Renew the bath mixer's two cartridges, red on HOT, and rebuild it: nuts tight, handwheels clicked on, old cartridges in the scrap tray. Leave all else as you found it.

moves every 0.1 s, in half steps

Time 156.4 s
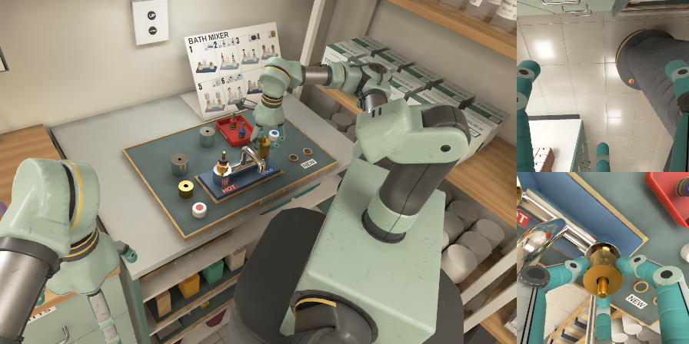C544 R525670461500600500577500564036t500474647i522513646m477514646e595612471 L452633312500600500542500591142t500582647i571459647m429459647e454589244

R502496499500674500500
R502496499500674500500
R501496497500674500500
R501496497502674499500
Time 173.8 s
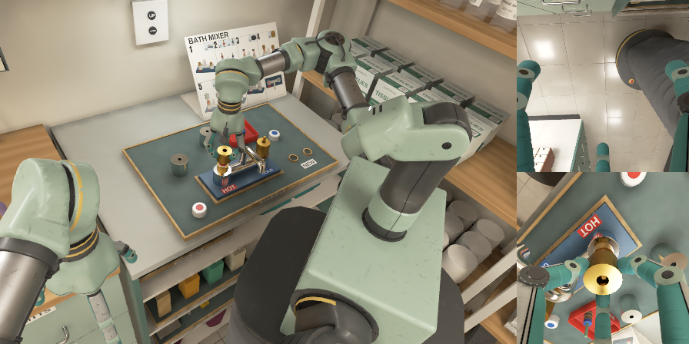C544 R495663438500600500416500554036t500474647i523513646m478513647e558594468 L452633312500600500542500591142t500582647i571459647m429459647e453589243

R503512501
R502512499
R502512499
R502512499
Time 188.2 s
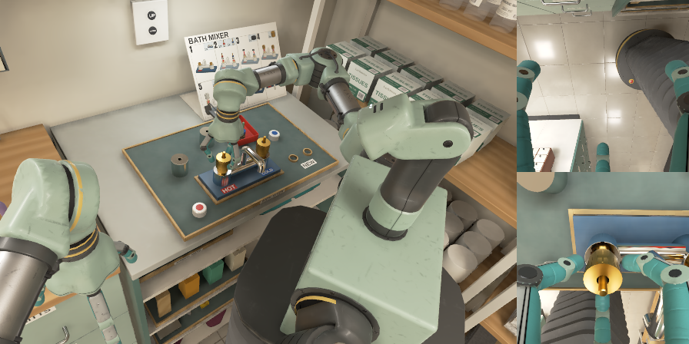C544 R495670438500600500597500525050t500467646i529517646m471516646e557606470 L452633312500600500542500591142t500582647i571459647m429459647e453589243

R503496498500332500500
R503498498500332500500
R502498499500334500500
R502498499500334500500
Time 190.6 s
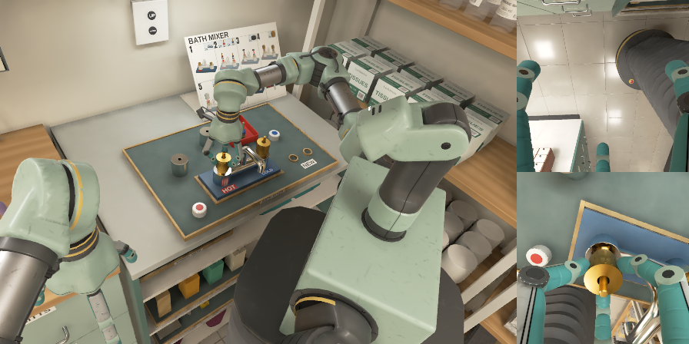C544 R495670438500600500594500534036t500475646i523513646m477513646e558605470 L452633312500600500542500591142t500582647i571459647m429459647e453589243

R503496498500668500500
R503496498500668500500e493520499
R503496498500668500500
R503496498500668500500
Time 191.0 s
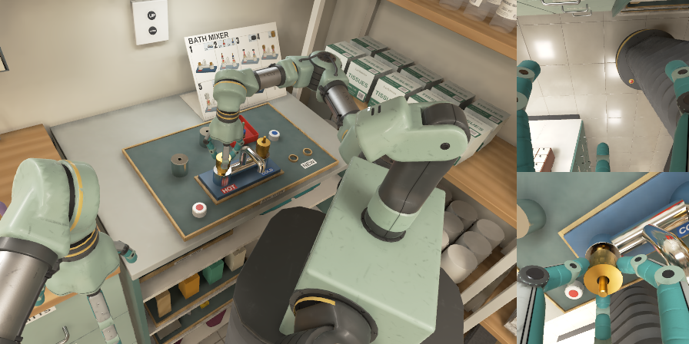C544 R495670438500600500592500460036t500474646i523512646m477513646e558609470 L452633312500600500542500591142t500582647i571459647m429459647e453590243

R503496498500668500500
R503496496500668500500
R503496496500668500500
R503496496500668500500
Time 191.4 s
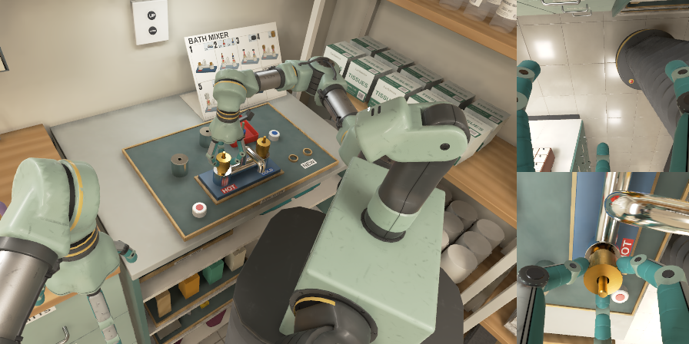C544 R495670438500600500519500402036t500474646i523512646m477513646e558613471 L452633312500600500542500591142t500582647i571459647m429459647e453590243

R503496496500668500500
R501496497500668500500
R501496497500668500500
R501496497500668500500
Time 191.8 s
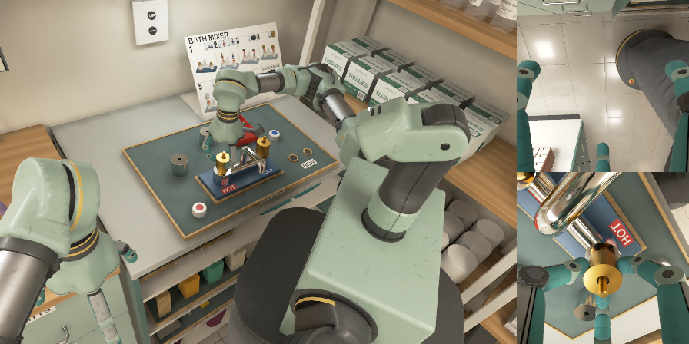C544 R495670438500600500438500421036t500474646i523512646m477513646e557618471 L452633312500600500542500591142t500582647i571459647m429459647e453590244

R501496497500660500500
R501496497500620500500
R502496499500574500500
hold
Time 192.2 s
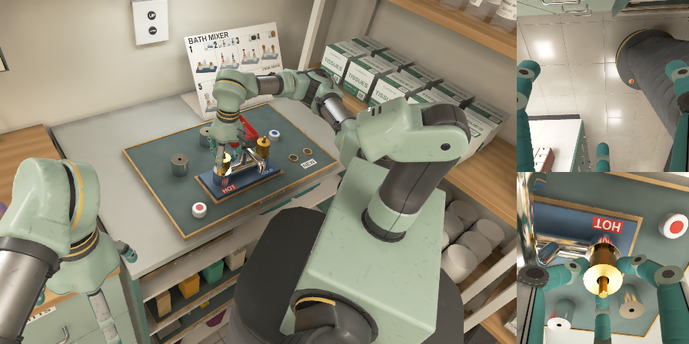C544 R495670438500600500404500471036t500474646i523512646m477513646e557622470 L452633312500600500542500591142t500582647i571459647m429459647e453590244

hold
hold
hold
R501496497500498500500t500511496i486494494m513491494
Rt500504498i495498498m505497498
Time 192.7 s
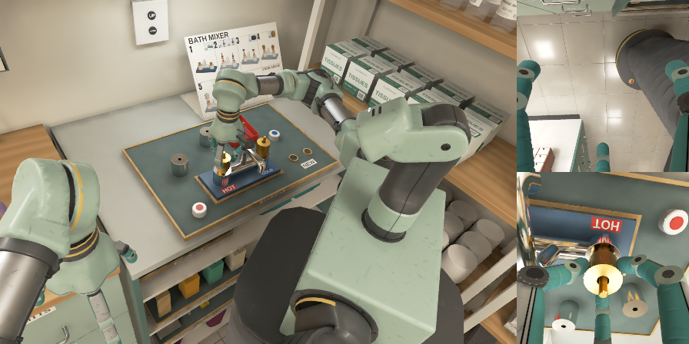C544 R495670438500600500404500474036t500474646i523513646m477513646e557622470 L452633312500600500542500591142t500582647i571459647m429459647e453590244

Rt500499500i501500500m499500500
R502496499500490500500t500498500i502501500m498501500
R502496499500452500500t500497500i503502500m498502500e501482502
R502496499501404502500t500497500i503502500m497502500
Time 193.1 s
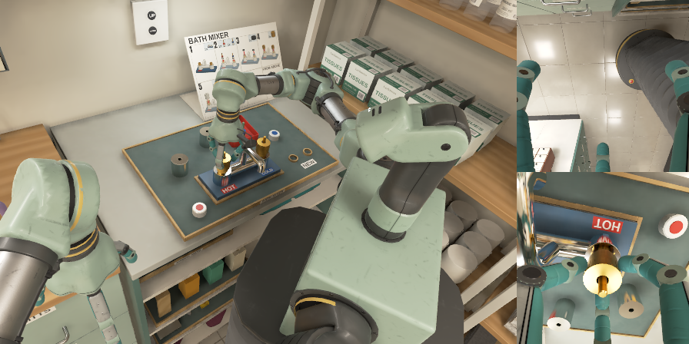C544 R495670438500600500407500464042t500471646i526514646m474514646e557621470 L452633312500600500542500591142t500582647i571459647m429459647e453590244

R502496499501364502500
R503498498500342500500t500498500
R503498498502332499500t500498500i501501500m499501500
R503498498502330499500
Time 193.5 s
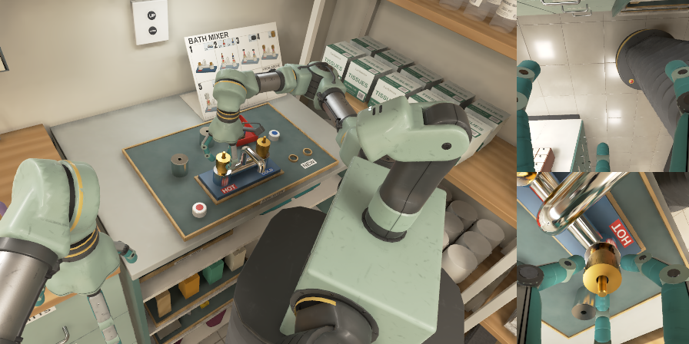C544 R495670438500600500460500408048t500468646i528515646m472516646e557617471 L452633312500600500542500591142t500582647i571459647m429459647e453590244

R502498499500328500500i501501500
R502498499500328500500t500499500
R502498499500328500500
R502496499500328500500
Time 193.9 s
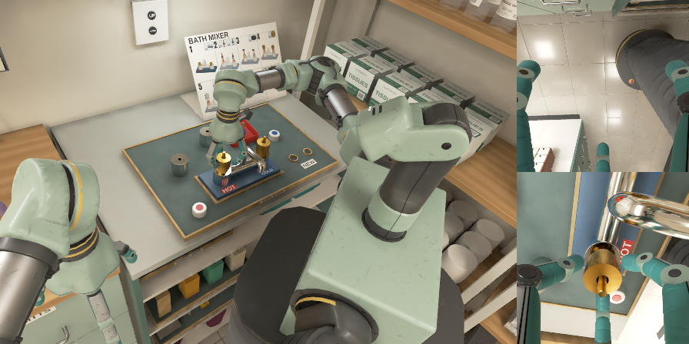C544 R495670438500600500535500406049t500467646i528516646m472516646e558612471 L452633312500600500542500591142t500582647i571459647m429459647e453590244

R502496499500328500500
R502498499500328500500
R502498499500328500500
R502498499500328500500
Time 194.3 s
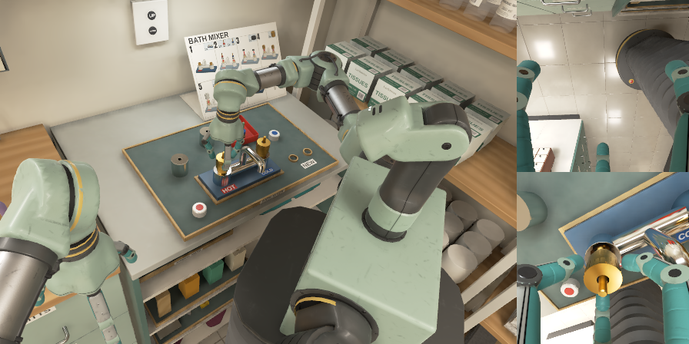C544 R495670438500600500595500468049t500467646i529516646m472516646e558609470 L452633312500600500542500591142t500582647i571459647m429459647e453590244

R503498498500328500500
R502496499500326500500m499500500e495470496
R502496499500326500500
R502496499500328500500
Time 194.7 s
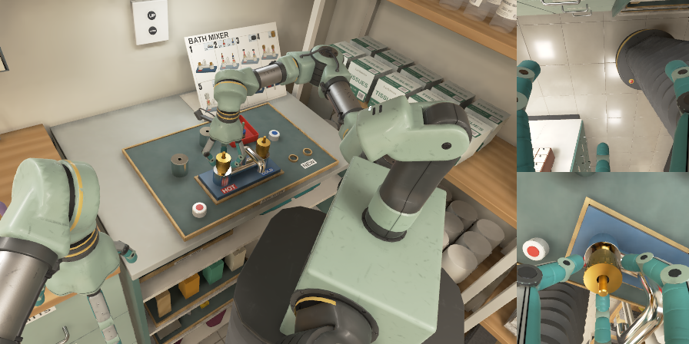C544 R495670438500600500578500563050t500467646i529516646m471516646e558605470 L452633312500600500542500591142t500582647i571459647m429459647e453589244

R502498499500328500500
R502498499500328500500
R502498499500328500500
R502496499500336500500
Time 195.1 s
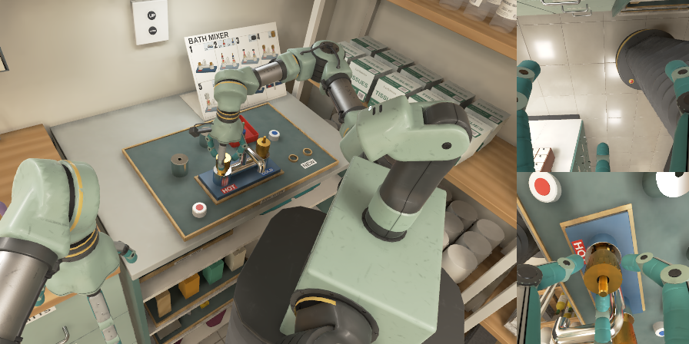C544 R495670438500600500501500600050t500467646i529516646m471516646e558601470 L452633312500600500542500591142t500582647i571459647m429459647e453589243

R502498499500376500500
R501496497500424500500
hold
hold
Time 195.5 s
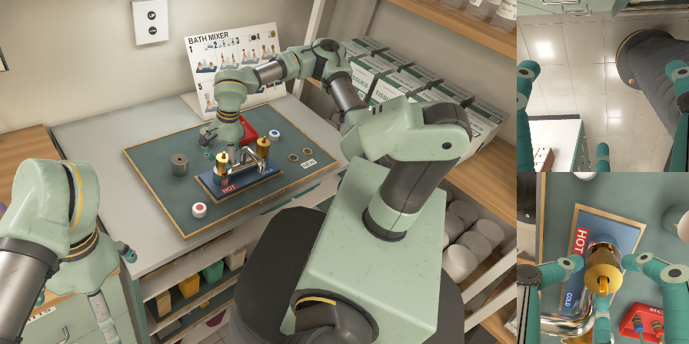C544 R495670438500600500460500591050t500467646i529516646m471516646e557599469 L452633312500600500542500591142t500582647i571459647m429459647e453589243

R502498499
hold
Rt500503500i497499500m503499500
R502498499500502500500t500511500i490495500m510495500
Rt500511500
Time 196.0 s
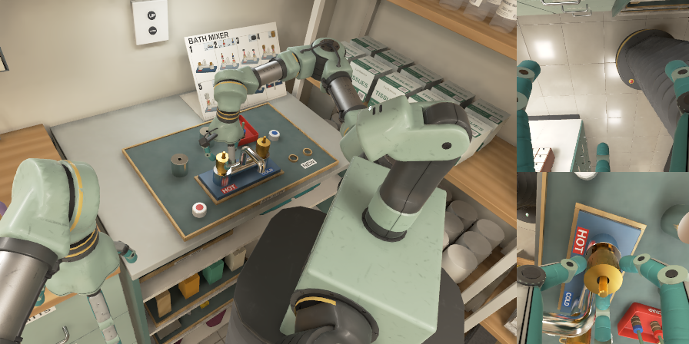C544 R495670438500600500459500591039t500473647i524514646m475514647e557599469 L452633312500600500542500591142t500582647i571459647m429459647e453589243

Rt500503499i496498499m504498499
R502498499500510500500t500516492i479488488m522487488
R502498499500546500500t500530482i464479472m537478471
R502498499500592500500t500536477i457476463m543475462
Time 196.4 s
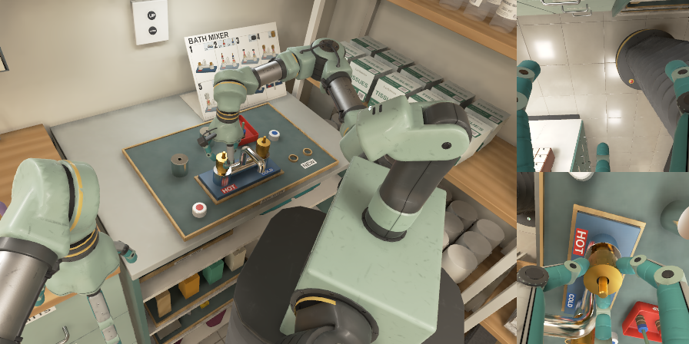C544 R495670438500600500464500593035t500475646i522512645m478514646e557600469 L452633312500600500542500591142t500582647i571459647m429459647e453589243

R503496498500630500500i458477464
R503494498501650502500i458477465m541474464e496514500
R502494499501658502500
R503494498501662502500
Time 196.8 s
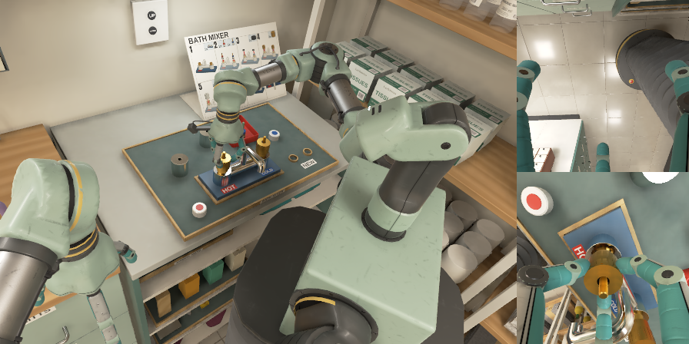C544 R495670438500600500541500591034t500476645i522512645m478514645e557602470 L452633312500600500542500591142t500582647i571459647m429459647e453590243

R503494498500664500500
R503494498500664500500
R503494498500664500500
R503494498500664500500
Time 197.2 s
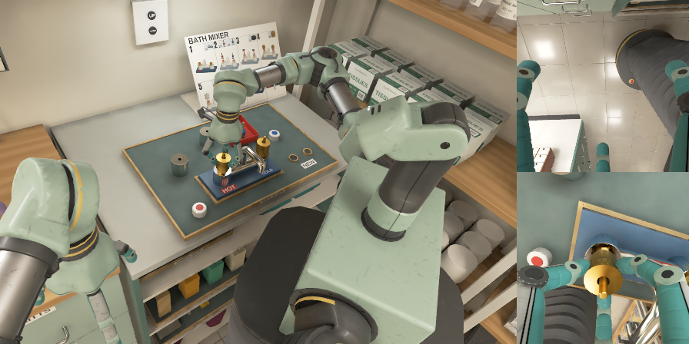C544 R495670438500600500595500530034t500475645i522512645m478514645e558605470 L452633312500600500542500591142t500582647i571459647m429459647e453590243

R503494498500666500500
R503494498500666500500
R503494498500664500500i458478465m540472464
R503494498500660500500e496518500
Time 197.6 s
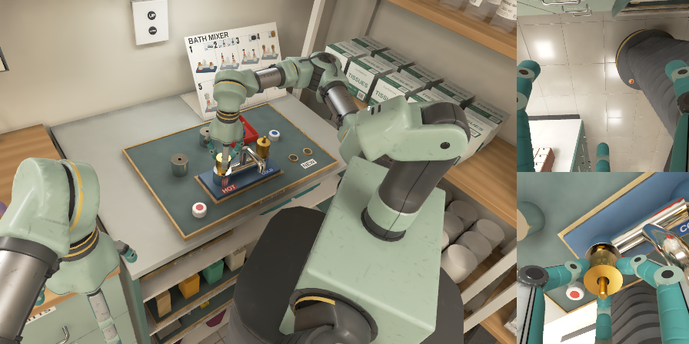C544 R495670438500600500586500449034t500475645i522512645m478514645e558609471 L452633312500600500542500591142t500582647i571459647m429459647e453590243

R503494496500634500500
R503494496500604500500
R503494496500578500500
R503494496500564500500
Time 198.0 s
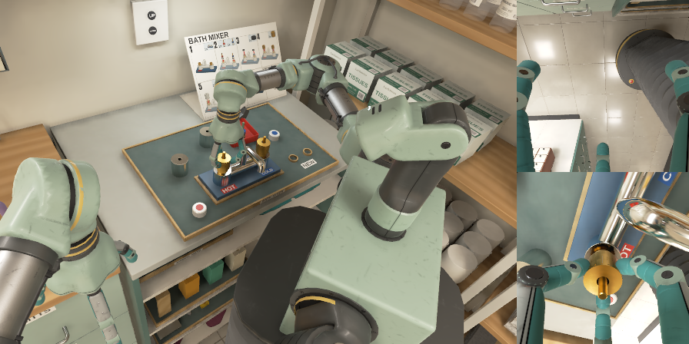C544 R495670438500600500546500411034t500475645i521512645m478513645e558612471 L452633312500600500542500591142t500582647i571459647m429459647e453589243

R503494496500560500500
R501494497500558500500
R501494497500558500500
R501494497500558500500
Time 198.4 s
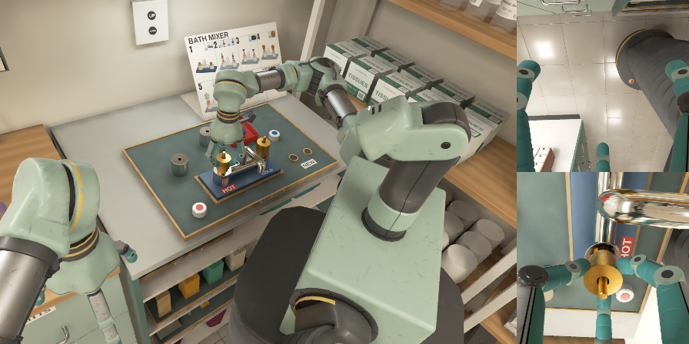C544 R495670438500600500517500402034t500475645i522511645m478514645e558613471 L452633312500600500542500591142t500582647i571459647m429459647e453590243

R503494496500558500500
R503494496500556500500
R503494496502548499500i456481465m538471464
R503494498502536499500
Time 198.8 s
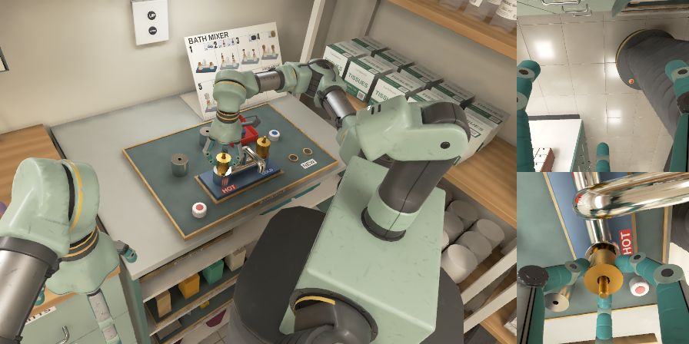C544 R495670438500600500493500400034t500475645i524510645m480514645e558615471 L452633312500600500542500591142t500582647i571459647m429459647e453590243

R503494498500528500500
R503494498500524500500
R503494498500522500500i454483464m537470464
R503494496500522500500
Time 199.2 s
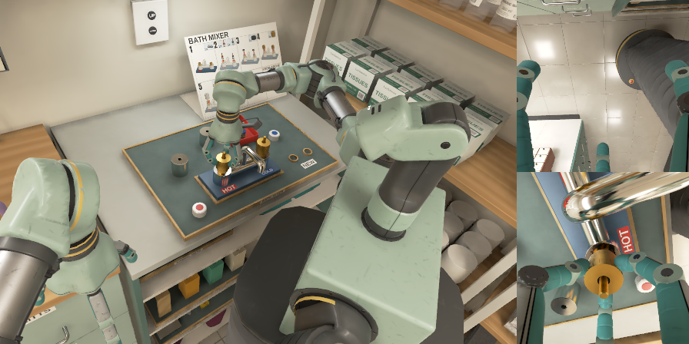C544 R495670438500600500479500402034t500476645i524509645m480516645e557615471 L452633312500600500542500591142t500582647i571459647m429459647e453589243

R503494496500522500500
R503496498500496500500i453486464m536468464
hold
hold
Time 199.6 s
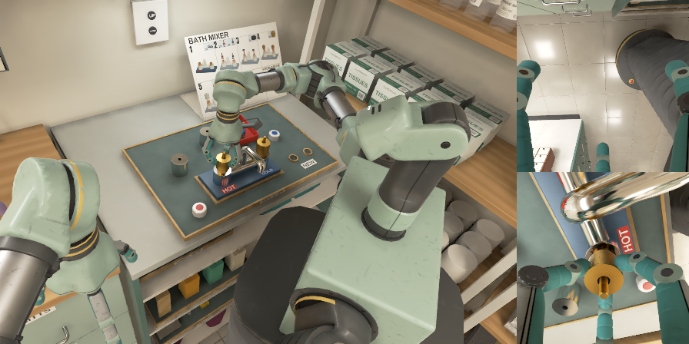C544 R495670438500600500480500402034t500476645i524509645m480515645e557615471 L452633312500600500542500591142t500582647i571459647m429459647e453589243

Ri452487464m536467464
R501496497
Rt500522489i467488480m528480481
Rt500504498i494498498m505496498
R502496499500500500500t500499500i501500500m499500500
Rt500498500i501501500m498501500
R502490499t500497500i502502500m497501500
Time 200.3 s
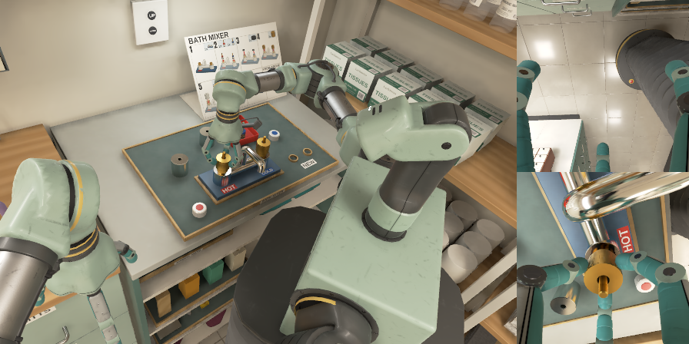C544 R495670438500600500481500402039t500473645i527509646m478516646e557615471 L452633312500600500542500591142t500582647i571459647m429459647e453590243

R503470498t500494500i504504500m494502500
R499442498t500484501i513512501m485506501
R491414500500498500500i512511501m486506501
R472410507500492500500i508508501
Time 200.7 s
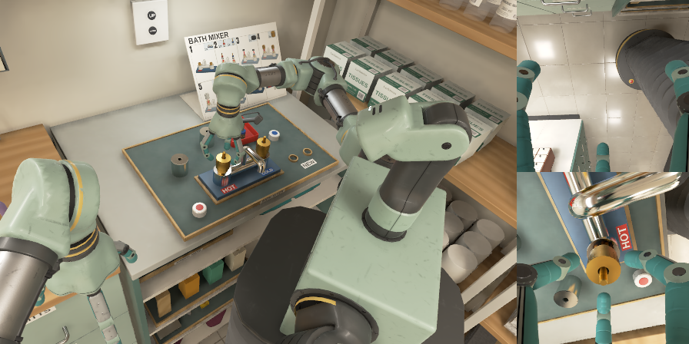C544 R495666438500600500481500402058t500462646i533516646m469520646e557612470 L452633312500600500542500591142t500582647i571459647m429459647e453590244

R436438517500480500500t500496500i503504500m495502500
R399482529500470500500
R372530537500462500500
R362566540500460500500
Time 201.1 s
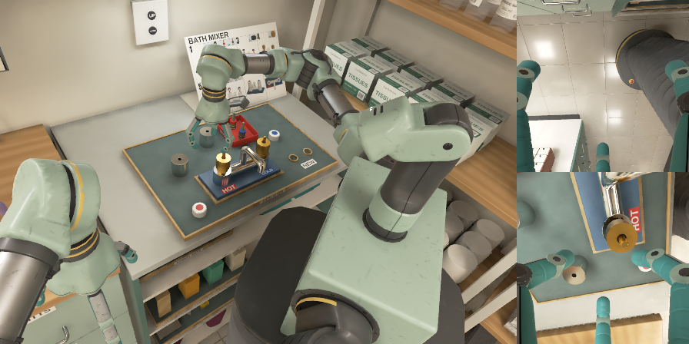C544 R485657441500600500491500400073t500456646i539522647m462523646e547607467 L452633312500600500542500591142t500582647i571459647m429459647e453589244

R371592540501462502500
R392600532501468502500
R428594522502476503500
R458574512501484502500
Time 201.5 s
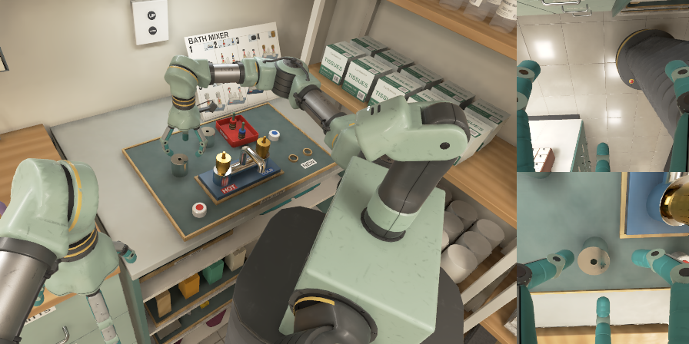C544 R465672447501600499511499401073t500456646i539522647m461523646e534613462 L451633312500600500542500591142t500582647i571459647m429459647e453589243

R482546505
R495522503501496502500
hold
hold
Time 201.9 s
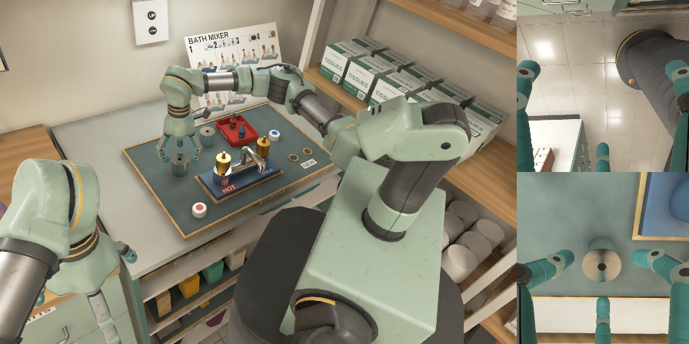C544 R462678448500600500515500401073t500456646i539522647m461523646e532616461 L452633312500600500542500591142t500582647i571459647m429459647e453589243

hold
R500516500t500502500i498499500m502498500
R500534500t500505500i496498500m504497500
R501548502
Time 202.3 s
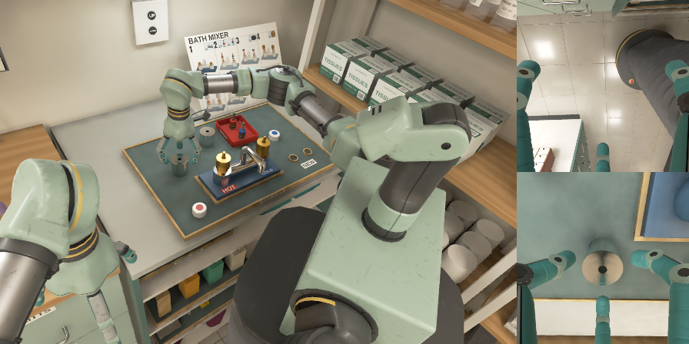C544 R462680448500600500515500401070t500457646i538522647m463521646e532618461 L452633312500600500542500591142t500582647i571459647m429459647e453589243

R501546502t500505500i496497500m504498500
R502532499t500504500i496497500m504498500
Rt500504500i496497500m504498500
Rt500504500i495498500m504498500
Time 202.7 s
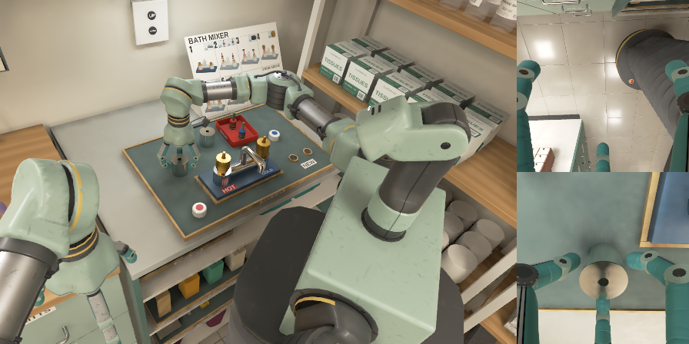C544 R462686448500600500515500401058t500463646i532518647m468519646e531621460 L452633312500600500542500591142t500582647i571459647m429459647e453590243

Rt500504500i495498500m504498500
Rt500504500i495498500m504498500
R503498501t500504500i496497500m504498500
Rt500504500i496497500m504497500
Rt500500501i499499500m501499500
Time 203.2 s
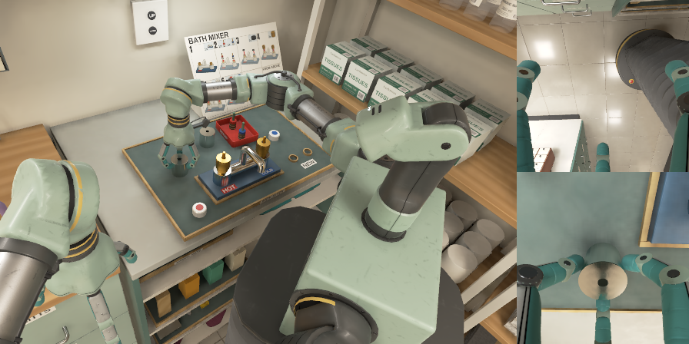C544 R462686448500600500515500401049t500468647i528516647m472516647e531621460 L452633312500600500542500591142t500582647i571459647m429459647e453589243

Rt500506498i491495497m508495497
R503494498t500512496i483490493m516491494
R503472498t500517494i478488490m521488491
R511440496500496500500t500516494
R533398489500490500500i480489491
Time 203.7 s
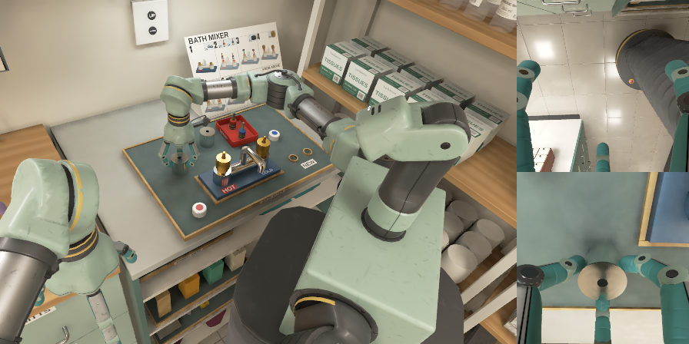C544 R462685448500600500515500401046t500469646i526515646m473515646e532620461 L452633312500600500542500591142t500582647i571459647m429459647e453590243

R563366481500482500500
R592346472500476500500i480488491
R616344465500470500500
R631354459500466500500
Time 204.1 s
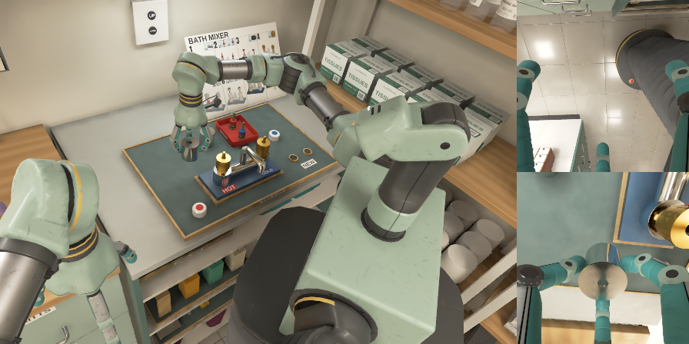C544 R472663445500600500525500403046t500469646i526515646m473515646e541608465 L452633312500600500542500591142t500582647i571459647m429459647e453589243

R637374458500464500500
R623426462499468498500
R600480470499474498500
R564530480499482498500
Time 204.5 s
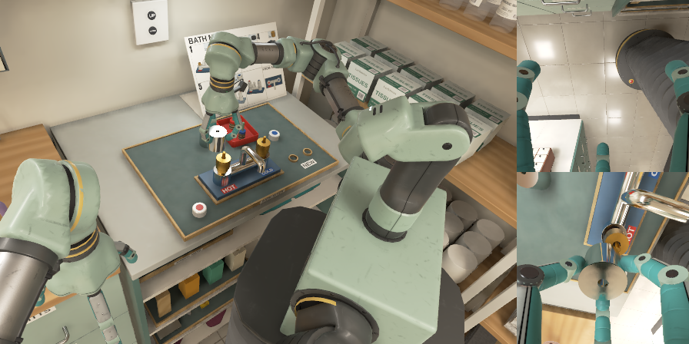C544 R489649440499600500540501408046t500469646i526515646m473515646e554600469 L452633312500600500542500591142t500582647i571459647m429459647e453590243

R535554490
R516548496
R505530497
hold
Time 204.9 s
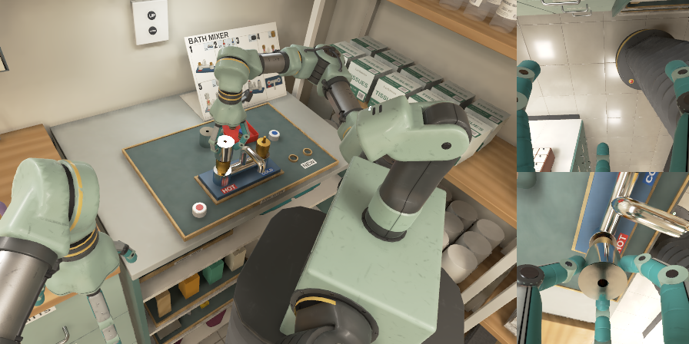C544 R495656438500600500545500411046t500469646i526515646m473515646e558604470 L452633312500600500542500591142t500582647i571459647m429459647e453590244

hold
hold
hold
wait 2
R502498499
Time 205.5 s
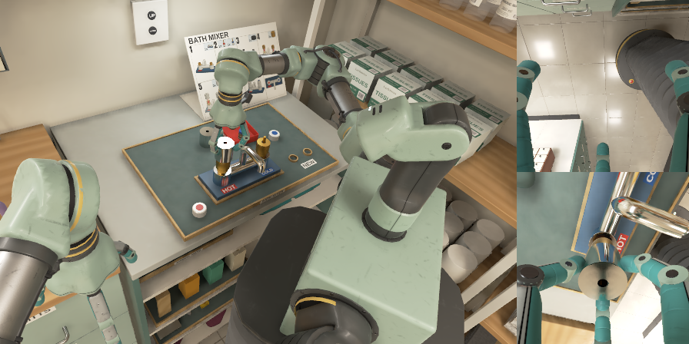C544 R495657438500600500545500411046t500469646i526515646m473515646e558605470 L452633312500600500542500591142t500582647i571459647m429459647e453590244

hold
R503502501
R503506501
R503510501i480489491m521490491
R502512499
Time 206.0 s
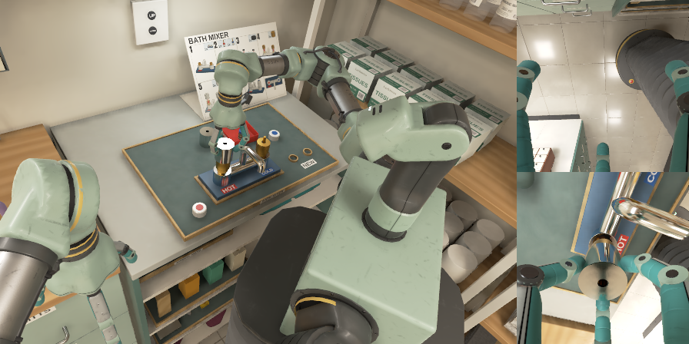C544 R495658438500600500545500411046t500469646i526515646m473516646e558605470 L452633312500600500542500591142t500582647i571459647m429459647e453590243

R502512499
R502512499
R502514499
R503514498
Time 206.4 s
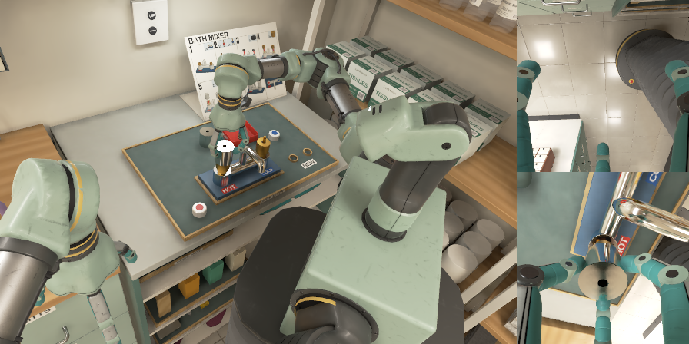C544 R495660438500600500545500411046t500469646i526515646m473516646e558607470 L452633312500600500542500591142t500582647i571459647m429459647e453590244

R503514498
R502514499
R502512499
R502512499
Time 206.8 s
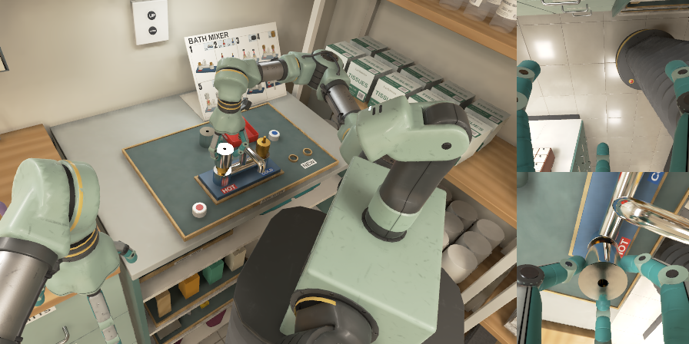C544 R495662438500600500545500411046t500469646i526515646m473516646e558608470 L452633312500600500542500591142t500582647i571459647m429459647e453590244

R501512497
R501514497
R502514499
R502514499
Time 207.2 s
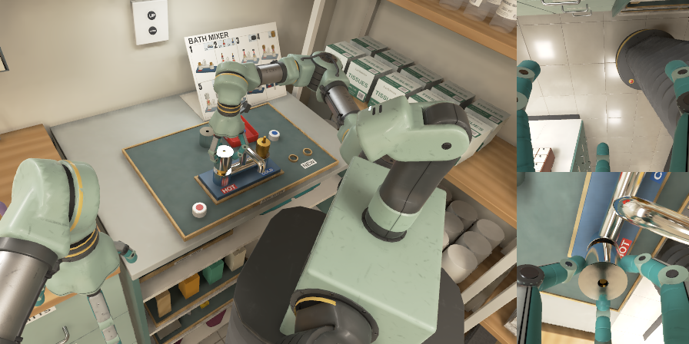C544 R495665438500600500545500411046t500469646i526515646m473516646e558609471 L452633312500600500542500591142t500582647i571459647m429459647e453590244

R502512499
R502512499
R502514499
R503514498
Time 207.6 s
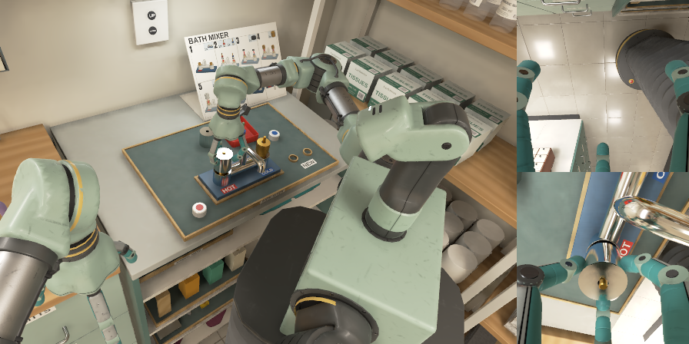C544 R495667438500600500545500411046t500470646i526515646m473516646e558610471 L452633312500600500542500591142t500582647i571459647m429459647e453590244

R503514498
R502512499
R502510499
hold
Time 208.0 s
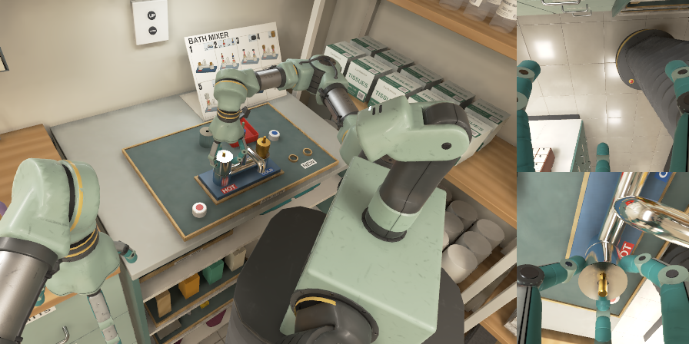C544 R495670438500600500545500411046t500470646i526515646m473516646e558612471 L452633312500600500542500591142t500582647i571459647m429459647e453590244

hold
hold
R502500499499498498500t500511496i484492494m515491494
R502500499499496498500t500504499i494497499m505497499
Rt500499500i501500500m499500500
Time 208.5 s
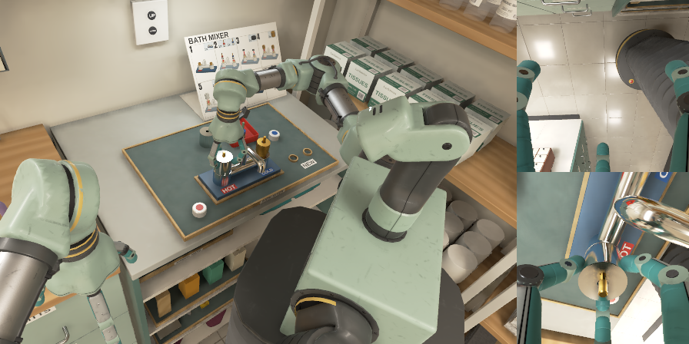C544 R495670438500600500546500411046t500469646i527516646m473516646e558612471 L452633312500600500542500591142t500582647i571459647m429459647e453590244

R502498499500498500500t500498500i502501500m499501500
R502480499t500497500i503501500m498502500
R502456499500502500500t500496500i503502500m497502500
R499424507t500488500i510506500m489506500
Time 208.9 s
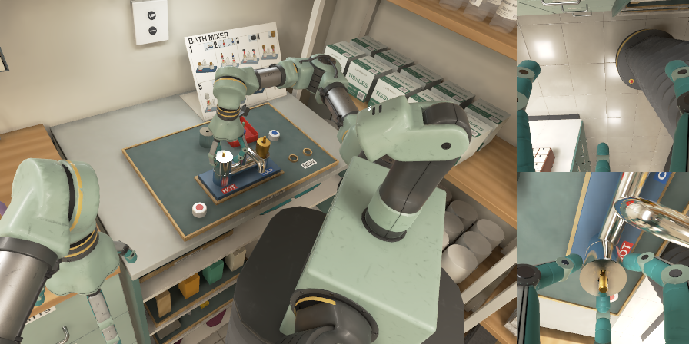C544 R495667438500600500546499411054t500465646i530517647m470518646e558611471 L452633312500600500542500591142t500582647i571459647m429459647e453590244

R496408521t500490500m491505500
R482424558500498500500
R469456597500496500500
R458496631500494500500
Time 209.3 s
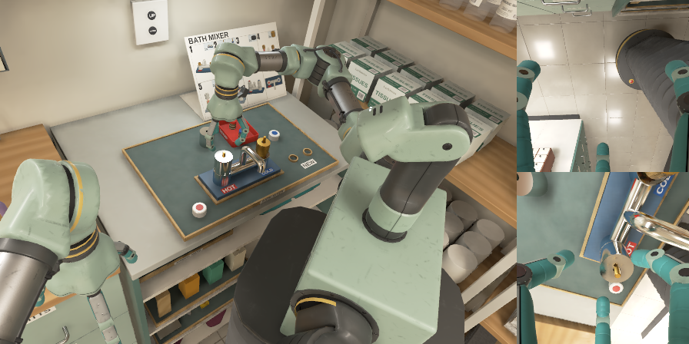C544 R492657447500600499547499412073t500456646i538522647m462522646e558605470 L452633312500600500542500591142t500582647i571459647m429459647e453589244

R453526650500492500500
R452548657501492502500
R451564655503492501500
R456580643503492501500
